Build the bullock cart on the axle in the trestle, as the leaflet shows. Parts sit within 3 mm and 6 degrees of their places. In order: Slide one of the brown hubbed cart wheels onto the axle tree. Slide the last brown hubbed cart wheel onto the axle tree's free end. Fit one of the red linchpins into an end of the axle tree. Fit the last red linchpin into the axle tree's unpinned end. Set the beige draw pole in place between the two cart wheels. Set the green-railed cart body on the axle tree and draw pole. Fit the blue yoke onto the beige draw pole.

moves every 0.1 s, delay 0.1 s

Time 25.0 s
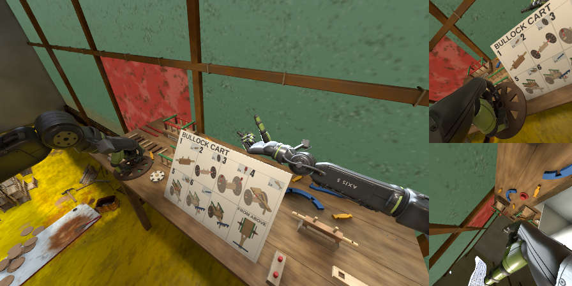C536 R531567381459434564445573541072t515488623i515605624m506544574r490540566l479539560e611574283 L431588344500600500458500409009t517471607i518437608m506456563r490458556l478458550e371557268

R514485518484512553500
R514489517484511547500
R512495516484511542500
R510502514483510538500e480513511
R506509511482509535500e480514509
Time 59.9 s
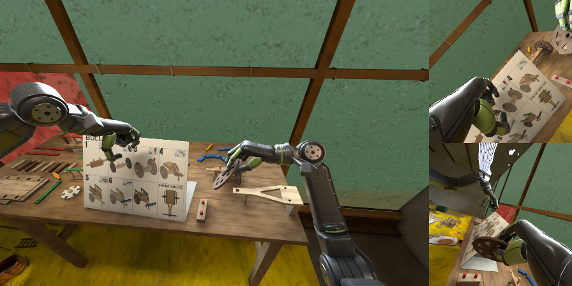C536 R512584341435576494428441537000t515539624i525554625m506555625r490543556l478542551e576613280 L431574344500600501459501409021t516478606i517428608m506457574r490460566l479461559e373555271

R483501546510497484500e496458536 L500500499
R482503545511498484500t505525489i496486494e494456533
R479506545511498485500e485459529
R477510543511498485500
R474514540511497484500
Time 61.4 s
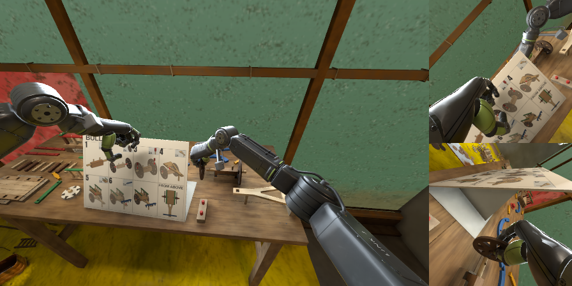C536 R484617377503594533400500508000t516539624i525554625m506555625r490543556l478542551e556577306 L431574344500600501459501409021t516478606i517428608m506457574r490460566l479461559e373555271

hold
R501500499
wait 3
L502500498
hold
hold
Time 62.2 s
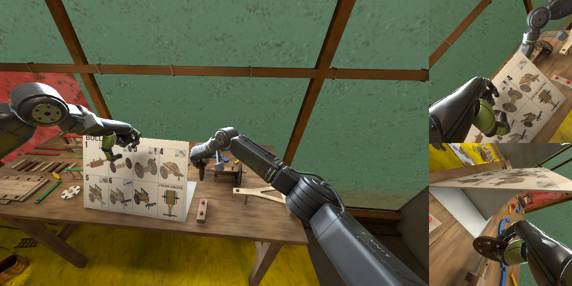C536 R484618377503594533400500508000t516539624i525554625m506555625r490543556l478542551e557578306 L432574344500600501459501409021t516478606i517428608m506457574r490460566l479461559e373555271

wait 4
R502500499
R503503499t504524489i496485493
R503505498
R504505498
R505503499
R506502499
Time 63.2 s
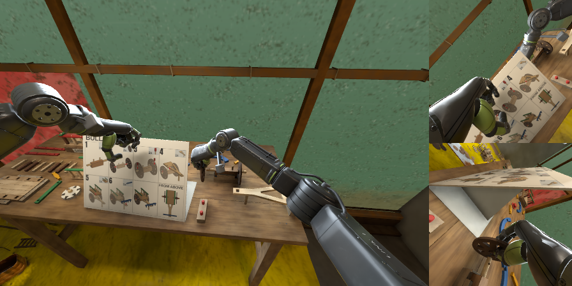C536 R485619377503594533400500508000t516539624i525553625m506555625r490543556l478542551e558579306 L432574344500600501459501409021t516478606i517428608m506457574r490460566l479461559e373555271

R506501498
R506501498
R506500499
R507500499
R507500498
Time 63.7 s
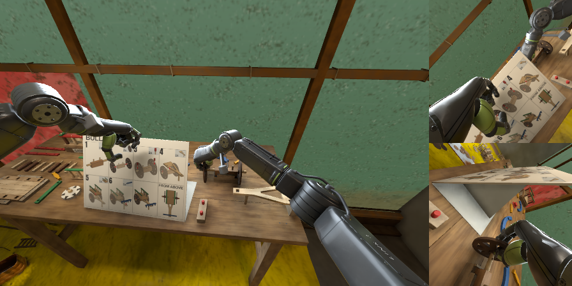C536 R488620377503594533400500508000t516539624i526553625m506555625r490543556l478542551e560580305 L432574344500600501459501409021t516478606i517428608m506457574r490460566l479461559e373555271

R507500498
R506499498
R506499498
R507500499i494485492m499489494
R507500499
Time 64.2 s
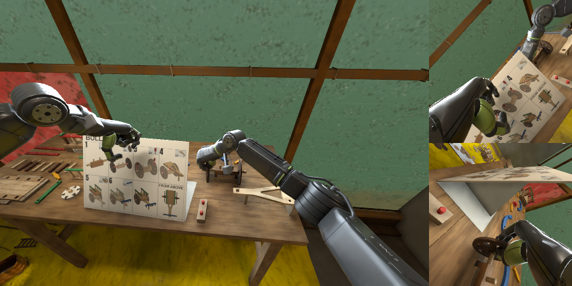C536 R491620376502594533400500508000t516539624i526553625m506555625r490543556l478542551e563581305 L432574344500600501459501409021t516478606i517428608m506457574r490460566l479461559e373555271

R507500498i496485493
R506499498i501487495m499490495
R507500498
R507500498
R507500499t502524490i498485494
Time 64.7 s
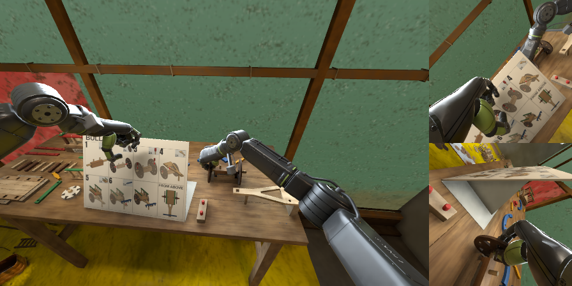C536 R494620376503594533400500508000t516539624i522555625m506554625r490543556l478542551e566581304 L432574344500600501459501409021t516478606i517428608m506457574r490460566l479461559e373555271

R506499499
R506499498
R505500498
hold
R502500499
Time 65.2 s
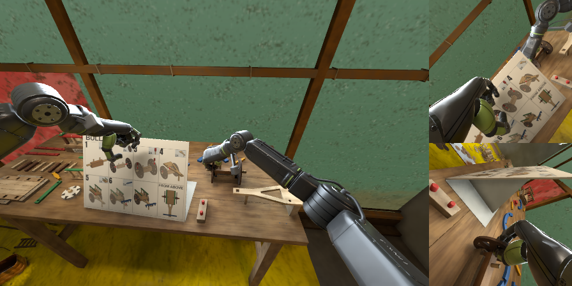C536 R497620376502594533400500508000t516539624i523554625m506554625r490543556l478542551e568582304 L432574344500600501459501409021t516478606i517428608m506457574r490460566l479461559e373555271

hold
hold
Rt501525489
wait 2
Rt500513495i499493497m500495497
Rt501500500i500499500m500499500
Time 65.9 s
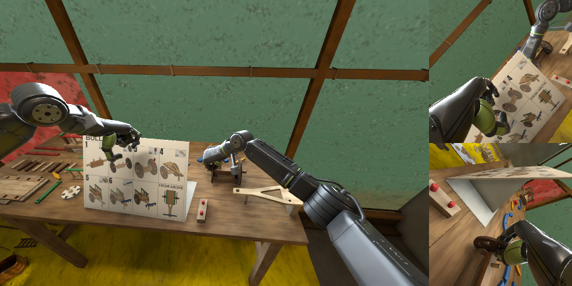C536 R497620376502594533400500508000t516539624i523554625m506554625r490543556l478542551e568582304 L432574344500600501459501409021t516478606i517428608m506457574r490460566l479461559e373555271

Rt500498500i500502500m500502500
Rt500496500i500504500m500504500
Rt499494500i500508500m500506500r500499502l500499501
Rt499495500i500506500m500507500r501497503l501498505
R500500499501500501500i500503500m500504500r500499505l500499503
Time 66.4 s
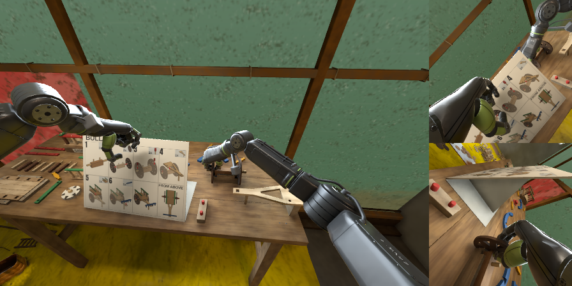C536 R497620376503594533400500508012t516533625i523561626m506560625r490542557l478541552e568582304 L432574344500600501459501409021t516478606i517428608m506457574r490460566l479461559e373555271

Rm500501500r500499503l501498503
R501500499500500500500r500500502l501498503
Rr500501504
Rr500501504l500500502
hold
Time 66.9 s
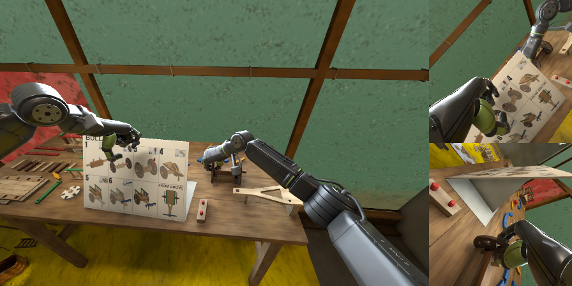C536 R497620376502594533400500508016t515531624i523562626m506562625r490541563l479538557e568582304 L432574344500600501459501409021t516478606i517428608m506457574r490460566l479461559e373555271

Rr500500502l500500501
R500495497r500499501l501500502
R500488494
R500482493r500499501
R499480492
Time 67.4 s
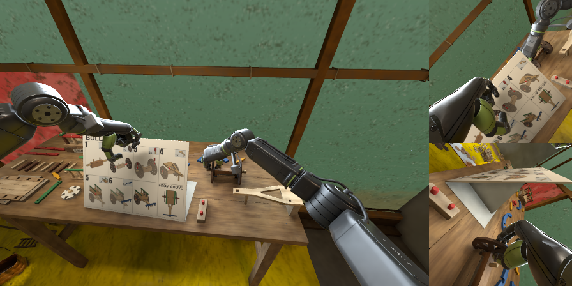C536 R497617375502594534400500508016t515531624i523562626m506562625r490541566l479539560e569581304 L432574344500600501459501409021t516478606i517428608m506457574r490460566l479461559e373555271

R499478491
R500477491
R500473491e506486503
R500468492e505482504
R500467495
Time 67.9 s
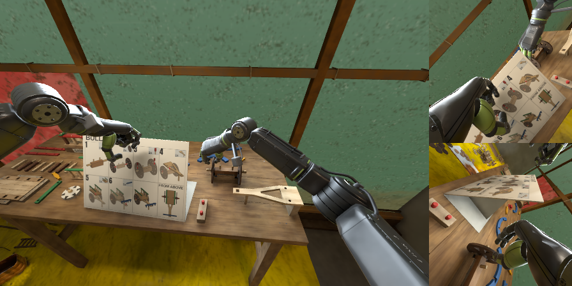C536 R496603370502594534400500508016t515531624i523562626m506562625r490540566l479539560e572576305 L432574344500600501459501409021t516478606i517428608m506457574r490460566l479461559e373555271

R500473497
R500482499
R501492499
hold
hold
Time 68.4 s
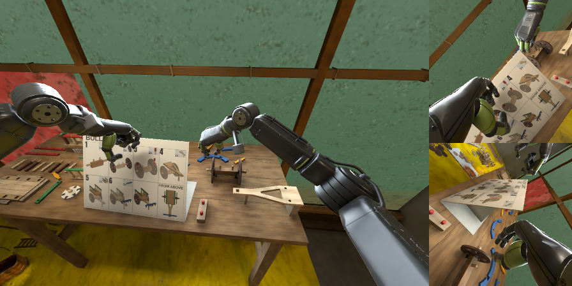C536 R496593370502594534400500508016t515531624i523562626m506562625r490540566l479539560e572570306 L432574344500600501459501409021t516478606i517428608m506457574r490460566l479461559e373555271

hold
Rt499496501i500506501m500496498
Rt499483503i498520503m499485486
Rt500468501i498534501m500482468
Rt501463497i495534497m501487462
Rt501473496i495523495m501495469
Rt500485497i494510497
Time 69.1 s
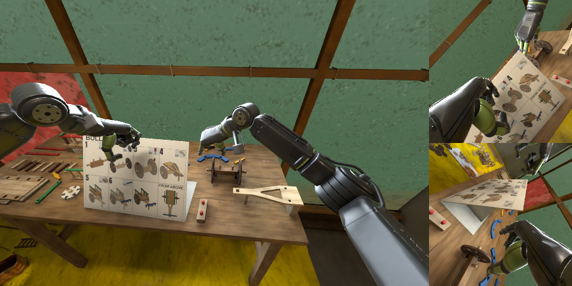C536 R496593370502594534400500508059t515497625i520599626m506543588r490540566l479539560e572570306 L432574344500600501459501409021t516478606i517428608m506457574r490460566l479461559e373555271

Ri497505498m500499493
Rm500501495
hold
hold
hold
hold
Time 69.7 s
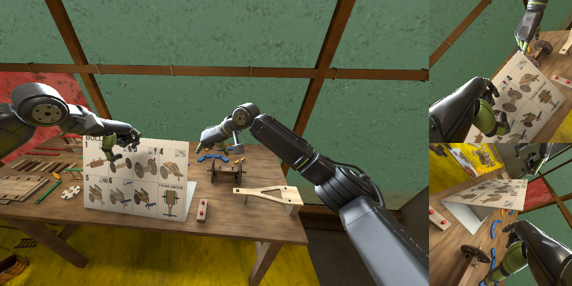C536 R496593370502594534400500508072t515488623i516605624m506544575r490540566l479539560e572570306 L432574344500600501459501409021t516478606i517428608m506457574r490460566l479461559e373555271

R499503494497503502500t500515502i500484502
R497507489494507503500t500517502i500483502
R496512485492511504500t500514501i500486501
R496516482491513505500t500509499i500490499
R495518480490514506500t500509499i500490499
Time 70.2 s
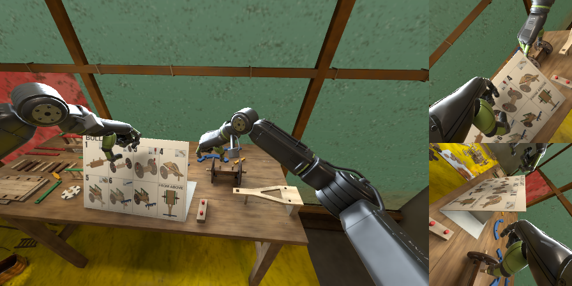C536 R495597365501597524402496520046t515504625i516588626m506544574r490540566l479539560e573573306 L432574344500600501459501409021t516478606i517428608m506457574r490460566l479461559e373555271

R495519480490514506500t500512500i500489500
R496519481489514505500t500512500i500488500
R496519482489514505500t500510500i500489500
R495520482490515505500t500509500i500495500
R496520482490515506500t500502500i500496500
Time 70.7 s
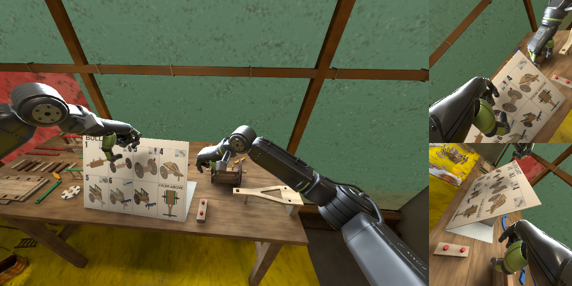C536 R492608354496600505412494547022t515520624i516571625m506543574r490540566l479539560e576581302 L432574344500600501459501409021t516478606i517428608m506457574r490460566l479461559e373555271

R496520482490514506500t500503500i499498500
R496520483489514505500i500497500
R496520483489514505500t501509498i501491498m500500498r500500498l500501498
R497520484490513505500t500503499i500497499m500500499r500500499l500501500e504514491
R498518487493510504500t499500500i499502500m500500501r500500501
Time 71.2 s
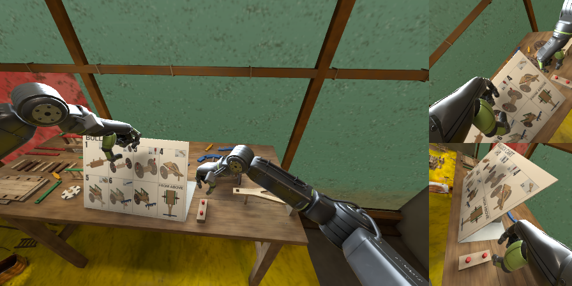C536 R489619345485598488428497570011t516528624i516564624m506543573r490540565l479539559e578591297 L432574344500600501459501409021t516478606i517428608m506457574r490460566l479461559e373555271

R498515490495507503500t499497501r500500501l500500501
R499509495m500500501
hold
R501501499
hold
R501500499
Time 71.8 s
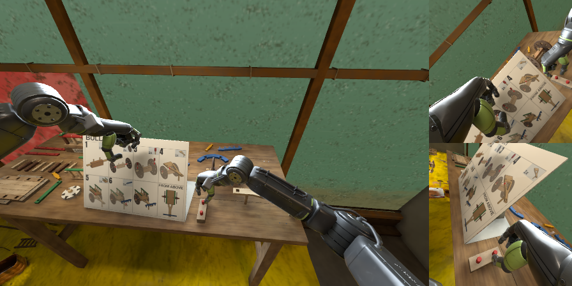C536 R488624341480597484435499576015t515525624i515568625m506543575r490540566l479539560e579595294 L432574344500600501459501409021t516478606i517428608m506457574r490460566l479461559e373555271

R501500499500501500500
hold
R500500499500500500500
hold
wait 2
R501508500
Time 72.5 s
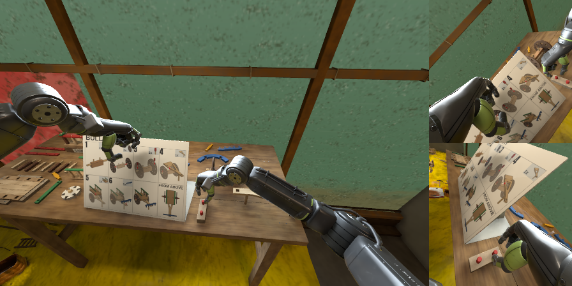C536 R488624341480597484435500576015t515525624i515568625m506543575r490540566l479539560e579595294 L432574344500600501459501409021t516478606i517428608m506457574r490460566l479461559e373555271

R500515500501500499500
R500516499
R500512499
R501507499
hold
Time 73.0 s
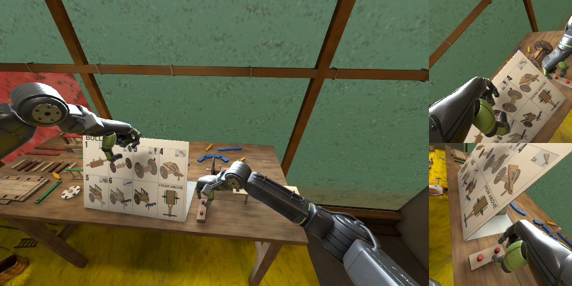C536 R488630341481597484435500576015t515525624i515568625m506543575r490540566l479539560e578598293 L432574344500600501459501409021t516478606i517428608m506457574r490460566l479461559e373555271

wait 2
Rt500505500i500497500
hold
Rt500505500i500496500
Rt500504500i500496500
Rt500504500i500496500
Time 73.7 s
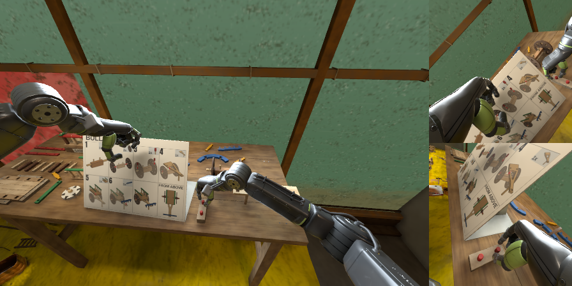C536 R488630341481597484435500576009t515530624i515565625m506543574r490540566l479539560e578598293 L432574344500600501459501409021t516478606i517428608m506457574r490460566l479461559e373555271

Rt500504500i500496500
Rt500504500i500496500
Rt500504500i500496500
Rt500499500i501496500
Rt500501500i500499500
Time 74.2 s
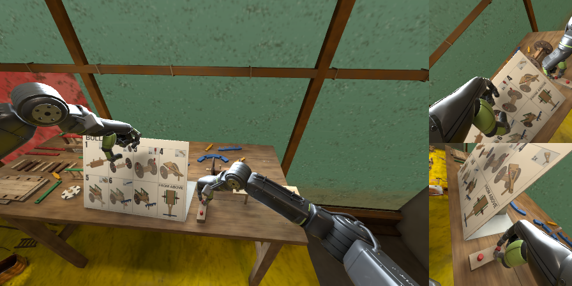C536 R488630341481597484435500576002t515535625i516560625m506543574r490540566l479539560e578598293 L432574344500600501459501409021t516478606i517428608m506457574r490460566l479461559e373555271

Rt500505498i500496498m500500499l500500499
Rt501511497i501493498m500500497r500500497l500500497
Rt501513496i501490497l501500497
Rm500500497r500500497
Ri502490496m500500497r500500497l501501498
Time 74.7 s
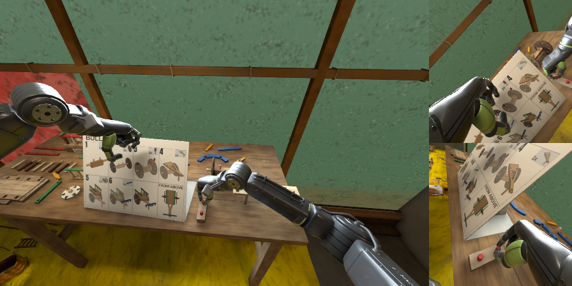C536 R488630341481597484435500576000t515536624i516558625m506543572r490540564l479539557e578598293 L432574344500600501459501409021t516478606i517428608m506457574r490460566l479461559e373555271

Rm500500497l500500498
Rm500500497r500500497l500500498
Rm500500497r500500497l500500498
hold
R500497499t502512496m500500497r500501497l500501498
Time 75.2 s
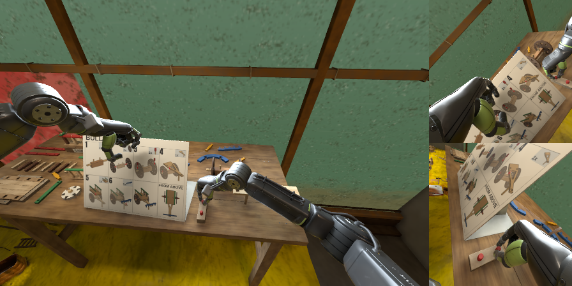C536 R488630341481597484435500576000t515536624i516558625m506544568r490540560l479540554e578598293 L432574344500600501459501409021t516478606i517428608m506457574r490460566l479461559e373555271

R500491499
R501485500m500500497l500501498
R503483499
R511479499m500501498r499501499l500501499
R523474500
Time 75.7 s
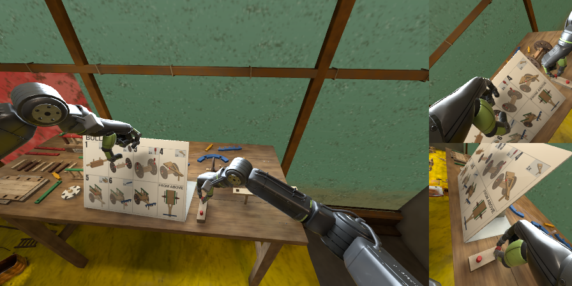C536 R488625341481597484435500576000t515537624i516558625m506544564r490541557l478541552e579596294 L432574344500600501459501409021t516478606i517428608m506457574r490460566l479461559e373555271

R535471502499502500500
R542471505499506500500t502511497r500502499
R545475508500510500500
R546479512500515500500
R547484516499517500500
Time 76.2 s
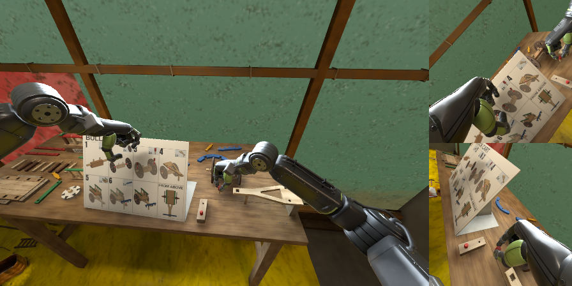C536 R506610344480597486442500581000t515537624i516558625m506545563r490543556l478542551e591589292 L432574344500600501459501409021t516478606i517428608m506457574r490460566l479461559e373555271

R547489519499518500500
R546494523500518500500e519491490
R545499527500519500500e515492492
R541504531500519499500 L500500499
R536509535500518499500
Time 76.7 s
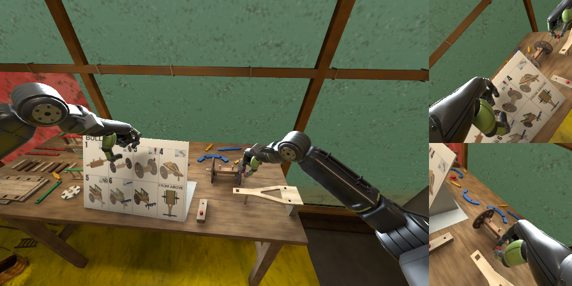C536 R531605356476597493473500596000t516537624i516558625m506545563r490543556l478542551e602585286 L432574344500600501459501409021t516478606i517428608m506457574r490460566l479461559e373555271

R520514536500518500500
R497517534500517500500
R481516525501514499500
R475510513501509499500
R481505504
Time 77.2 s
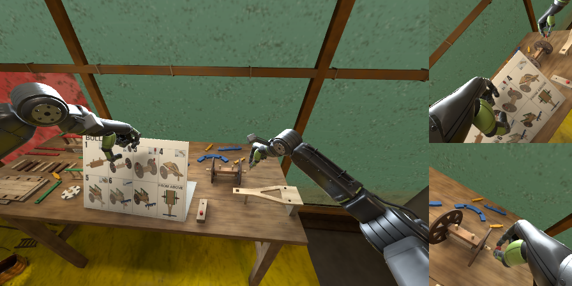C536 R537612374475597500504501600000t516537624i516558625m506545563r490543556l478542551e595586291 L431574344500600501459501409021t516478606i517428608m506457574r490460566l479461559e373555271

R492502500500502500500
hold
hold
hold
hold
hold
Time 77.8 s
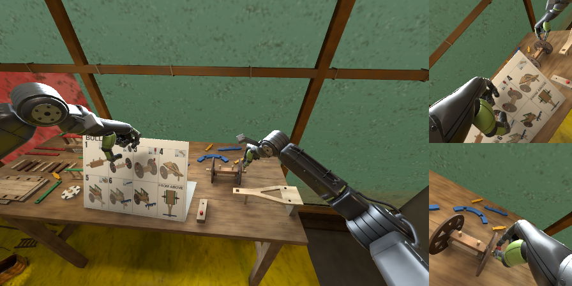C536 R532613376475597501508501600000t516537624i516558625m506545563r490543556l478542551e591587294 L431574344500600501459501409021t516478606i517428608m506457574r490460566l479461559e373555271

R500500499
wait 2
R500501499
R499503499501500499500
R499505499
R499505499
R500506499
R500506499
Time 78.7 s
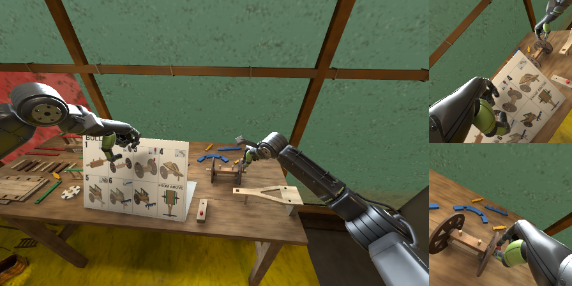C536 R532615376476597502508500600000t516537624i516558625m506545563r490543556l478542551e590587293 L431574344500600501459501409021t516478606i517428608m506457574r490460566l479461559e373555271

R500506499
R500506499
R500506499
R500505499
R501506499
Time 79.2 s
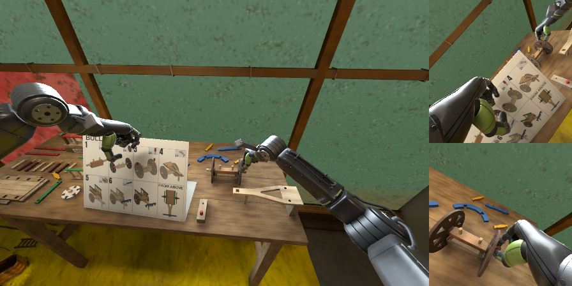C536 R531618376476597502508500600000t515537624i516558625m506545563r490543556l478542551e590589293 L431574344500600501459501409021t516478606i517428608m506457574r490460566l479461559e373555271

R501506499
R501505499
hold
hold
R500500499
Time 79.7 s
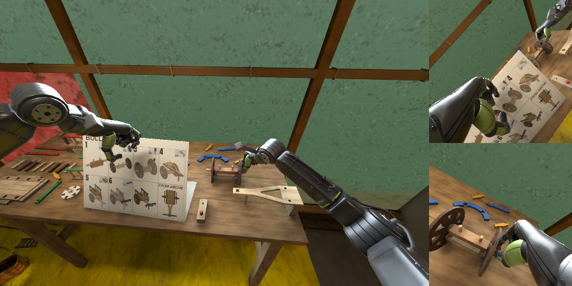C536 R532621376476597502508500600000t516537624i516558625m506545563r490543556l478542551e590590292 L431574344500600501459501409021t516478606i517428608m506457574r490460566l479461559e373555271

hold
hold
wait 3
Rt502507498i501494498
Rt500501500i500499500
Rt500498500i500502500
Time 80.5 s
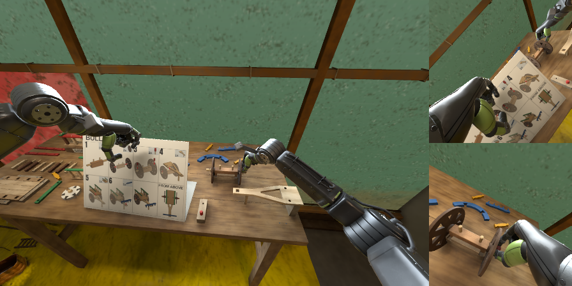C536 R531621376476597502508500600000t516536624i516559625m506545563r490543556l478542551e590590292 L431574344500600501459501409021t516478606i517428608m506457574r490460566l479461559e373555271

Rt500496500i500504500
Rt500492500i500507500m500500502r500499501l500499501
Rt500492500i499507500r500499502l500500503
Rt500495500i499503500m500499507r500498506l500499504
Rm500500506r500499504l501497504
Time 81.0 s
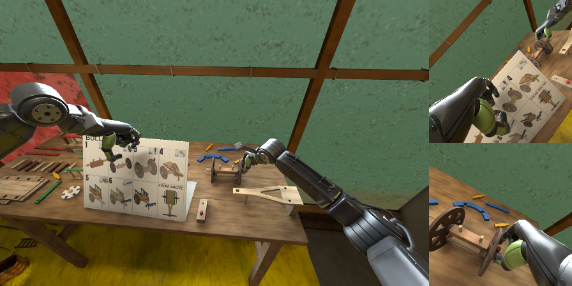C536 R531621376476597502508500600013t515528625i516566625m506545565r490542557l478541553e590590292 L431574344500600501459501409021t516478606i517428608m506457574r490460566l479461559e373555271

Rr500498506l501498505
Rm500501503r500499505
hold
Rm500500502r500500502l500500502
Rm500500502
Li499499501
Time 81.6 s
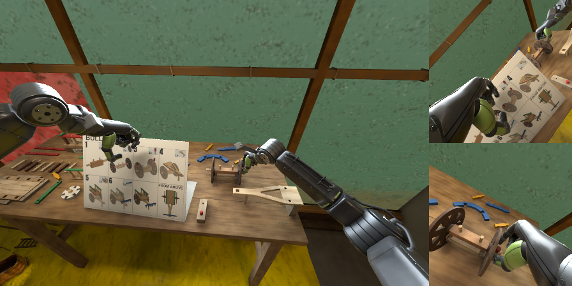C536 R531621376476597502508500600013t515527625i516566625m507545573r490540566l478539560e590590292 L431574344500600501459501409021t516478606i517428608m506457574r490460566l479461559e373555271

Rm500499501 Lt501504507i498494509
Rm500499501 Lt501514515i498482516
Lt501525516i499473514
Lt498528509i500478507
Lt500520502
Lt498509499i501495499
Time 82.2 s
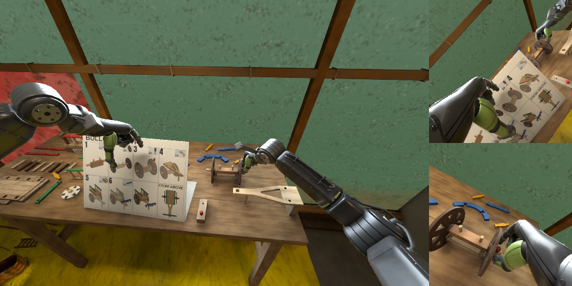C536 R531621376476597502508500600013t515527625i516566625m507544574r490540566l478539560e590590292 L431574344500600501459501409064t516506624i515398625m506457574r490460566l479461559e373555271

Lt499503499
hold
hold
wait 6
R502492499 L512499496500502500500t500482502i500517502
R504483499 L526498493500505500500e505497512
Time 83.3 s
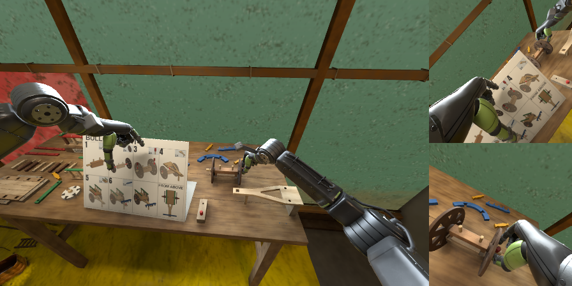C536 R531621376476597502508500600013t515527625i516566625m507544574r490540566l478539560e590590292 L431574344500600501459501409071t515512623i515395624m506457574r490460566l479461559e373555271

R510475499 L538502490499507500500t500484501i500514501e508498519
R516472496500499499500 L546507488499509499500t500489500i500510500e512501522
R525474486500497498500 L548513487499510499500t500487500i500510500e514504524
R530478476500494496500e531487485 L547516488500510499500t500485500i500510500
R534483469500493495500 L546520488500510499500i500511500
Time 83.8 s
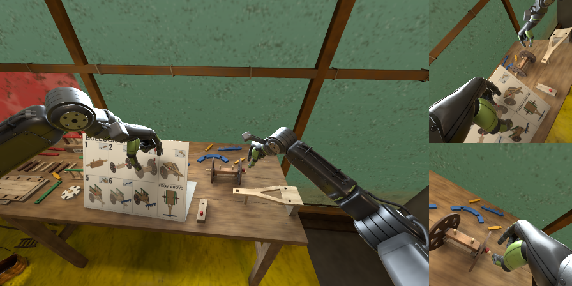C536 R538608373478597502506500600013t515527625i516566625m507544574r490540566l478539560e596585291 L452576339501600499446500416036t515488625i515418626m506457574r490460566l479461559e378555281

R535483467500492495500 L545524488499510499500t500491500i500511500
R535486467500492495500 L541529489499509499500t500498499i500506499
R536486467500493495500 L537533490499509499500t500499500i500504500
R535486466500493495500 L532537492499510499500t500496499i500507499
R535486466500492495500 L529541492500510499500t501488498i501514497m500500497r500500498l500500498
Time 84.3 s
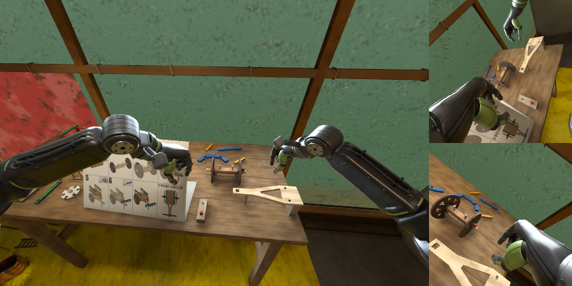C536 R558600357487599500493499600013t515527625i516566625m507544574r490540566l478539560e614579278 L474590334501600498432499427018t515477624i516430625m506457574r490460566l479461559e387561293

R535486467500492495500 L523545494500510499500t500497499i500503499m500499500r499500500l500501500
R535485467500493495500 L518547495499509499500t499503501i499495501m500500501r500500501l500500501
R534486467500493495500 L511544496499508499500l500500501
R532487469500493495500 L506539497500507499500e502515497
R526488475500495497500 L503530499501505499500t500501500
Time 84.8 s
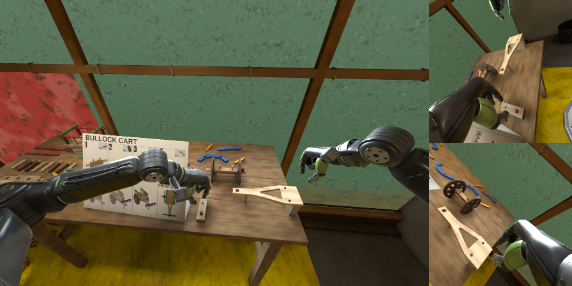C536 R577592339497600500479499598013t515527625i516566625m507544574r490540566l478539560e627570258 L486614331502600495420499440014t515474624i515433625m506457574r490460566l479461560e393574296

R518491482500497498500 L501521499500503499500
R509495491 L500512499
L499504500
R500501500499500500500
hold
